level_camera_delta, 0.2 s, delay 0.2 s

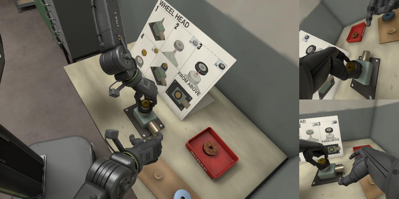R 35 515 224, -9 71 70, 99 0 13, 45, tips 12 -1 105, 13 79 105, 5 36 62, -9 34 55, -18 33 50. L 35 547 357, -2 100 1, -99 -2 10, 13, tips 13 -22 104, 14 -58 105, 5 -36 57, -8 -34 51, -18 -33 46. Base. Camera 1458, 7 82 57, 100 -9 0

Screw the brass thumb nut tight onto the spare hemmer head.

R500500499i500500500m500500500r500500499l500500500 L498500501499581500487t500485496i501517495m500500497r500500498l500500498 B500500500
